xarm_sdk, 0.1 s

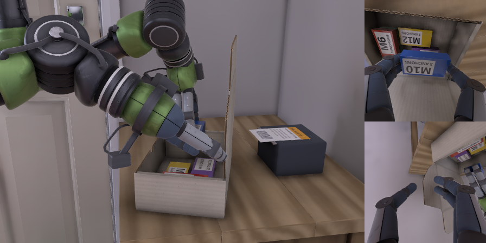R 440 -105 164, 68 39 -62, -50 87 0, 34, tips 0 -26 146, 12 25 147, -12 25 147. L 447 122 110, 17 -5 -98, 26 96 0, 83, tips 0 49 146, 12 -51 147, -12 -51 147. Base. Camera 361 -601 377, 9 94 -33, 100 -9 0
right.set_servo_cartesian([440.3, -104.5, 164.1, 179.6, 51.7, -150.3])
right.set_gripper_position(232)
right.move_thumb(0.0, -26.3, 145.8)
right.move_index(11.5, 25.5, 147.1)
right.move_middle(-11.5, 25.0, 146.9)
left.set_servo_cartesian([447.1, 121.5, 109.6, -179.8, 10.0, 164.7])
left.set_gripper_position(558)
left.move_thumb(0.0, 49.2, 145.6)
left.move_index(11.5, -50.7, 146.5)
left.move_middle(-11.5, -50.7, 146.7)
base.move(0.0, 0.0, 0.0)

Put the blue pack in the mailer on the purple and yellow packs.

right.set_servo_cartesian([440.4, -104.4, 164.1, 179.7, 51.7, -150.3])
right.move_thumb(0.0, -26.6, 145.9)
right.move_index(11.5, 24.6, 146.3)
right.move_middle(-11.5, 24.2, 146.5)
left.set_servo_cartesian([447.1, 121.8, 91.4, -179.8, 10.1, 164.7])
left.set_gripper_position(459)
left.move_thumb(0.0, 39.9, 145.6)
left.move_index(11.5, -42.1, 146.8)
left.move_middle(-11.5, -41.9, 147.0)
base.move(0.0, -0.1, 0.0)
